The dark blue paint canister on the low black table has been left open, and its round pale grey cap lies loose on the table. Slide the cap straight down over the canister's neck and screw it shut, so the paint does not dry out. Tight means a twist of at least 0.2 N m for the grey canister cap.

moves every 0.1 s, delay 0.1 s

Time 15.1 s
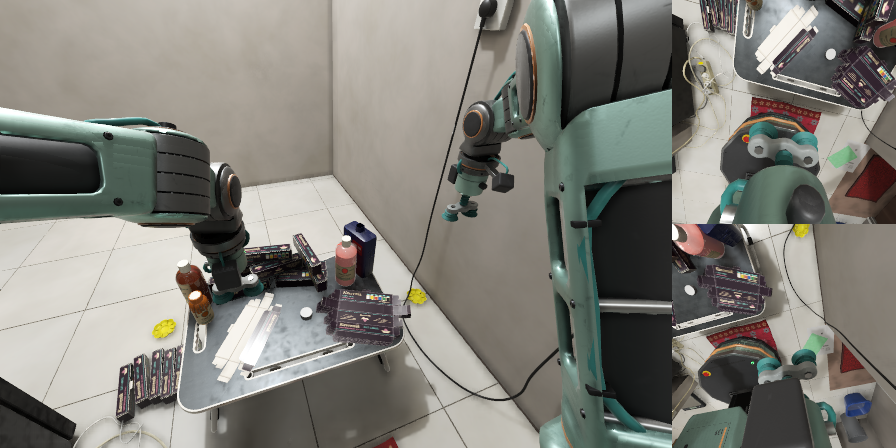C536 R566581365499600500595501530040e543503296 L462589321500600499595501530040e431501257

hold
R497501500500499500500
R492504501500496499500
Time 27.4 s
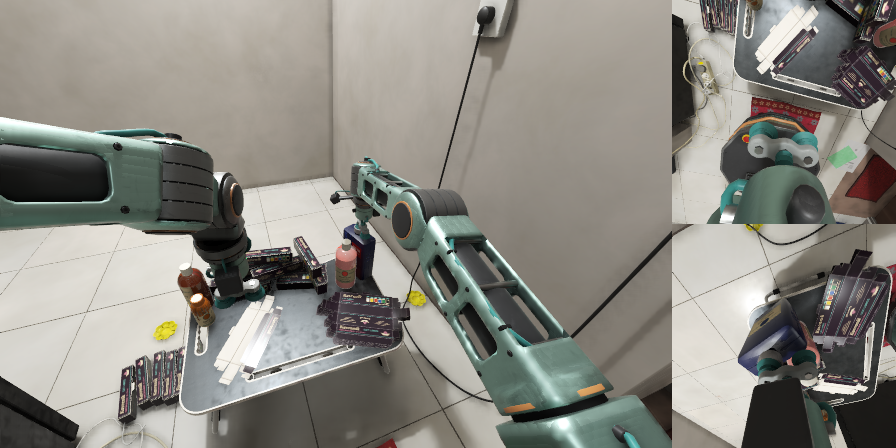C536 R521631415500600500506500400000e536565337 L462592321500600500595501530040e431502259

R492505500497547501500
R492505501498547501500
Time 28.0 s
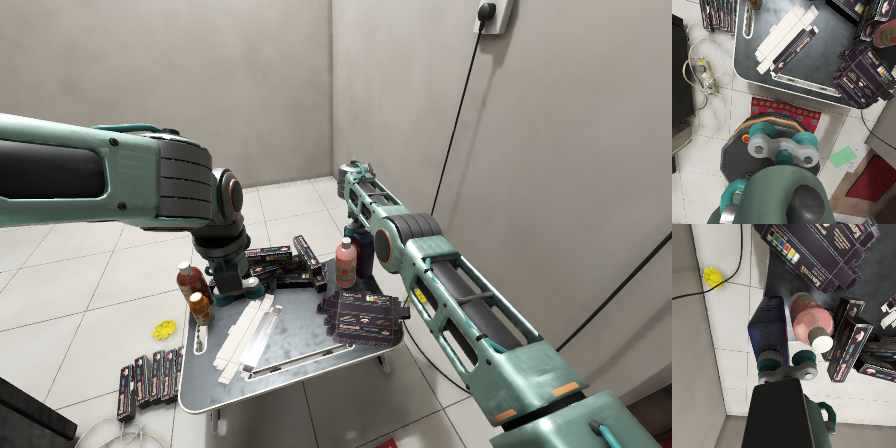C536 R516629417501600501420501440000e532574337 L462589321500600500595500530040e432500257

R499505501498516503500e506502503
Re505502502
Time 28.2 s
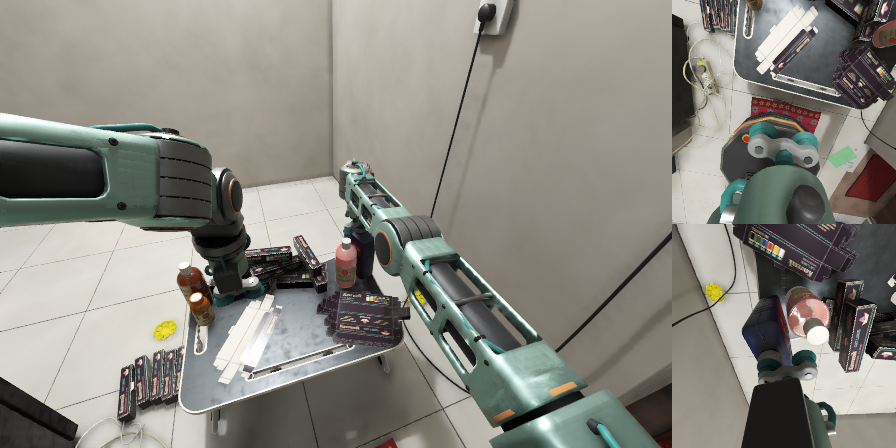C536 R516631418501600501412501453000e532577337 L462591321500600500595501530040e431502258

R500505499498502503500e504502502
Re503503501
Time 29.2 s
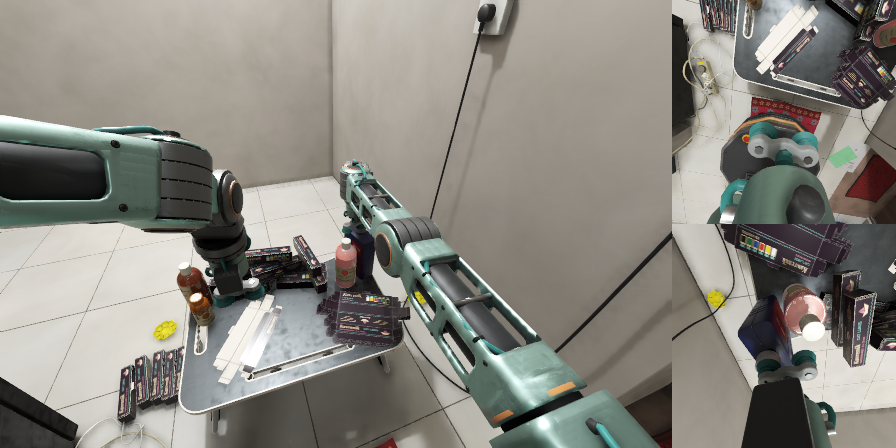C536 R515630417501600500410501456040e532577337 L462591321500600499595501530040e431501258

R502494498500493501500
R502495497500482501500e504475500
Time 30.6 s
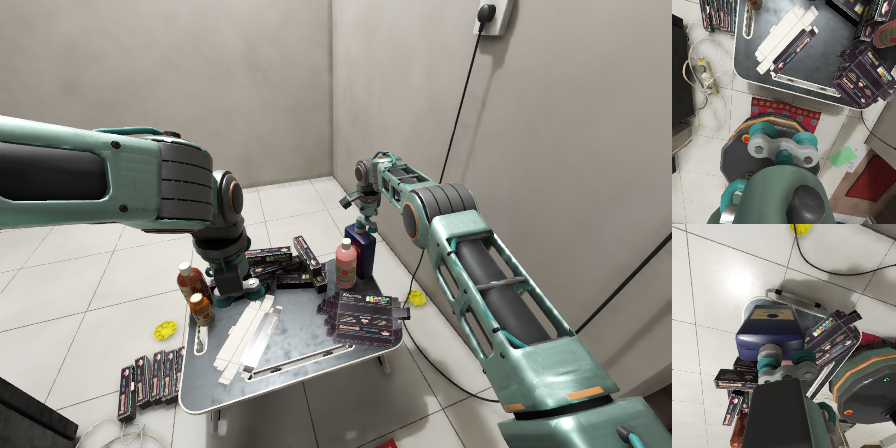C536 R526628417500600500588500453040e544567339 L462591321500600499595501530040e431501258

R502500507499465500500
R501501505500475500500e501518501
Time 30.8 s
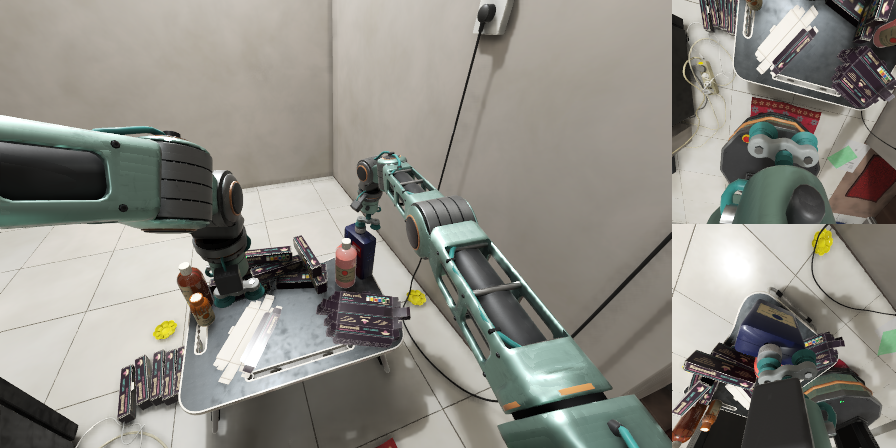C536 R527628419500600500599500483040e545575340 L462591321500600499595501530040e431501258

R500501503500483500500e497504500
R499499501500492500500
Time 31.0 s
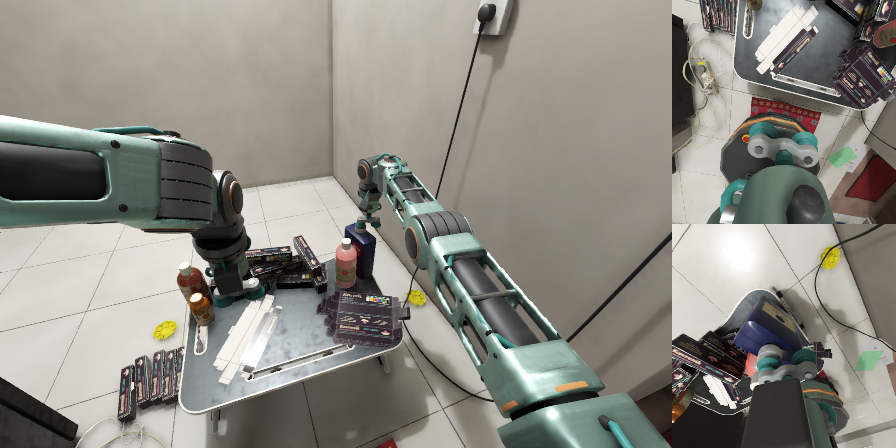C536 R527628420500600500600500500040e545576339 L462591321500600499595501530040e431501258

hold
hold
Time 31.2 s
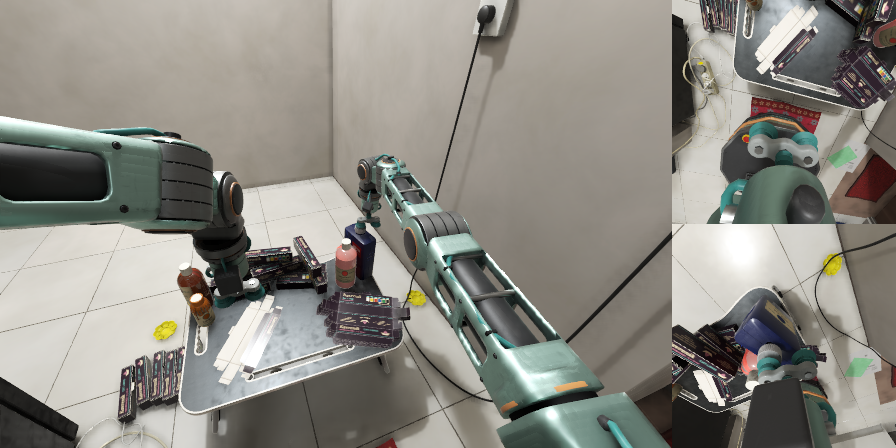C536 R527629420500600500600500505040e545576339 L462592321500600499595501530040e431501258

hold
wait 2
R500502501500500500460
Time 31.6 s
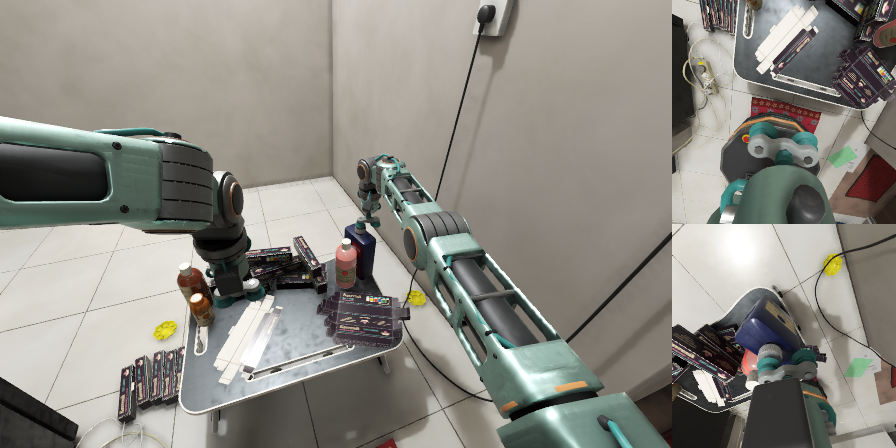C536 R527629420500600500600500505040e545576339 L462592321500600499595501530040e431501258

R501505502
R501507502
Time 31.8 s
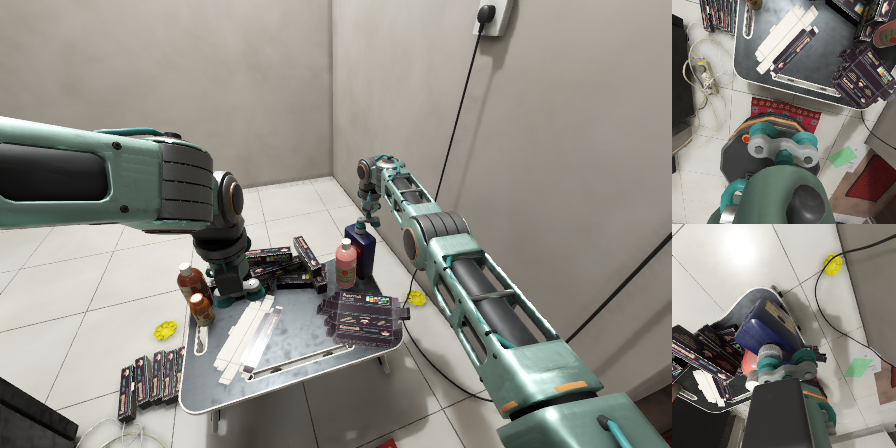C536 R527629420500600500600500505040e544578339 L462592321500600499595501530040e431501258

R500505501e498499500 Le500501500
R500503500e498494500
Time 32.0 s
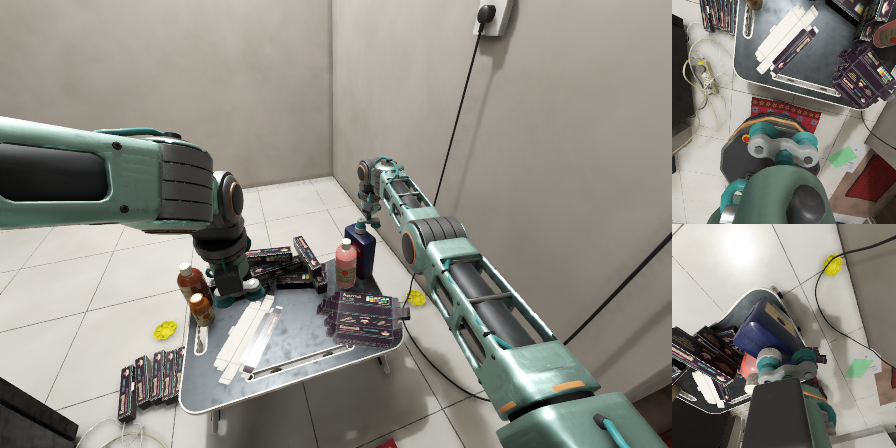C536 R527631421500600500600500505000e544579339 L462592321500600499595501530040e431502258

R500503500500501498500e498496500
R500504499500503497500e496495499
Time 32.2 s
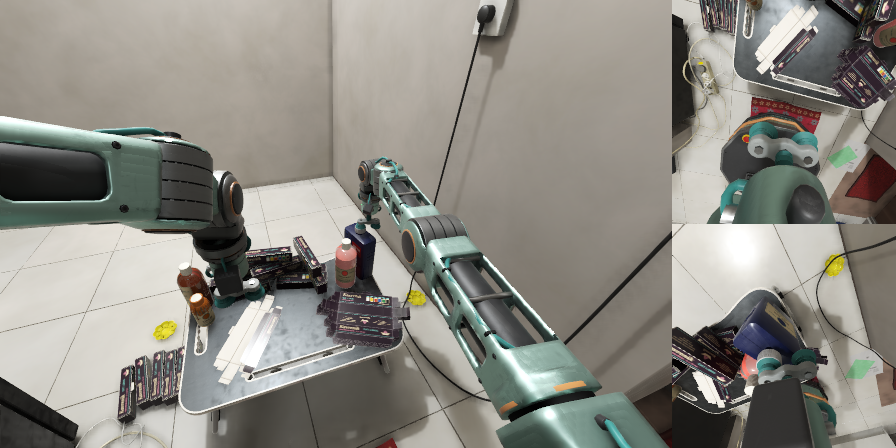C536 R527631421499600500600501505000e544577340 L462592321500600500595501530040e431501258

R500505498500508496500e495494499
R500506497500516496500e493487498
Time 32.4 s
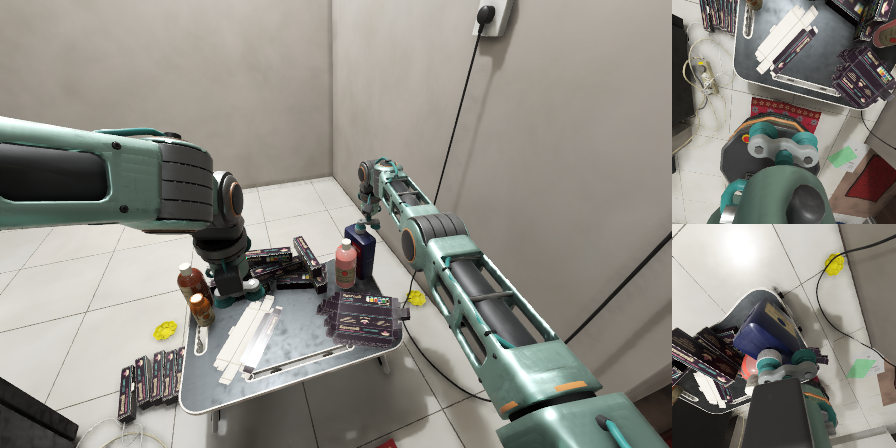C536 R527631421499600500600501501000e544575340 L462592321500600500595500530040e431502258

R499506495500524497500e492480498
R498506493499534497500
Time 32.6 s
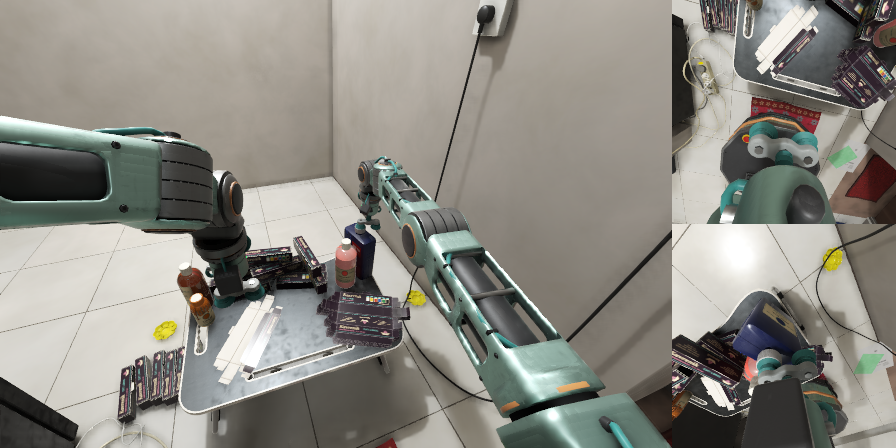C536 R527631420499600500599501487000e543570339 L462591321500600500595500530040e431502259

R497507491498543497500
R496507491498547497500
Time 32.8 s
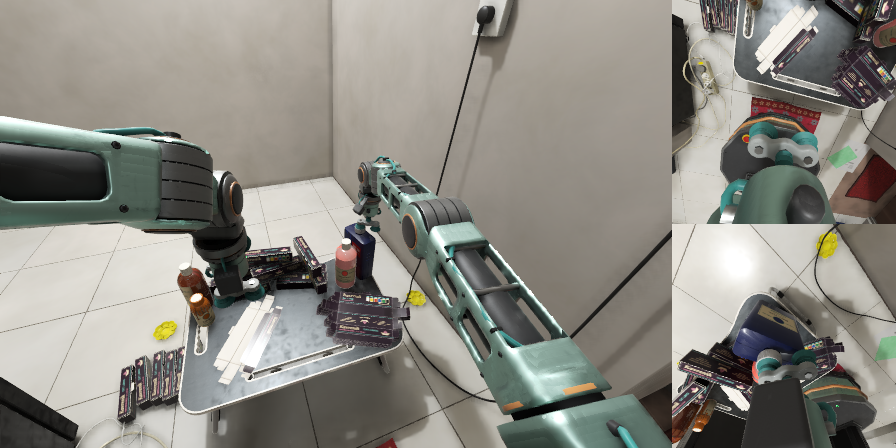C536 R526631419499600500592501460000e542565338 L462591321500600500595501530040e431502259

R495507492498547497500
R494507493497546497500
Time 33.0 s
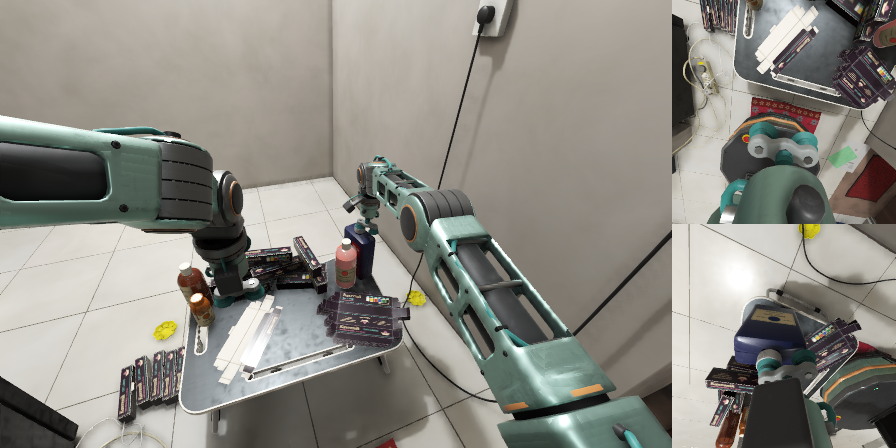C536 R525631417499600500572501431000e540562338 L462591321500600500595500530040e431502259

R493507494497547498500
R492507495497547499500
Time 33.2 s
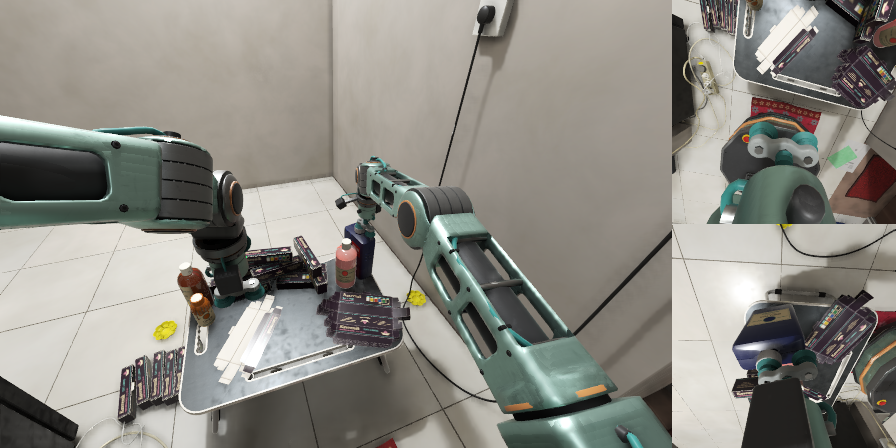C536 R523631416500600500544500410000e539562337 L462591321500600500595500530040e431502259

R492507497497547499500
R492507499496547500500
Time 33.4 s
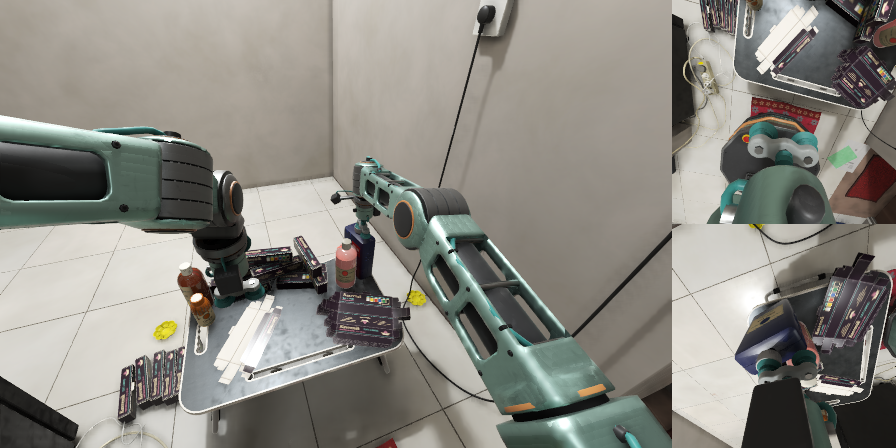C536 R521631415500600501510501401000e536565337 L462591321500600500595500530040e431501258

R492507500496547501500
R492507501497547501500e490536501
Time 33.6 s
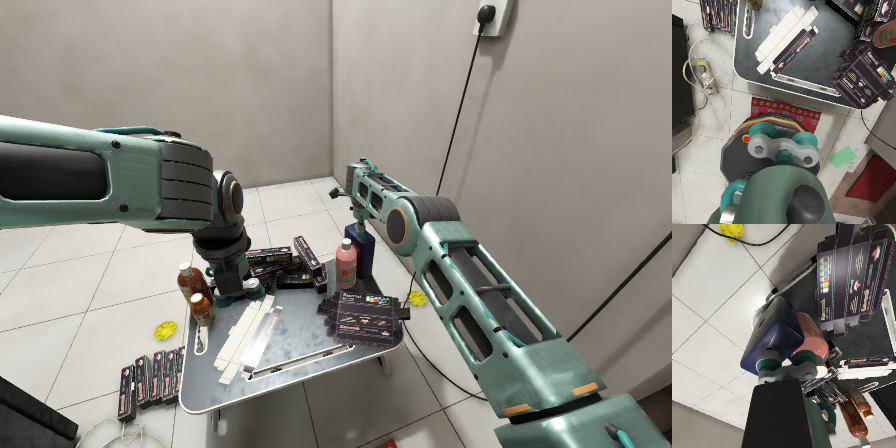C536 R519631416499600500475500403000e533571337 L462591321500600500595500530040e431501258

R493507502497546501500e497524501
R494507503497540502500e505510501
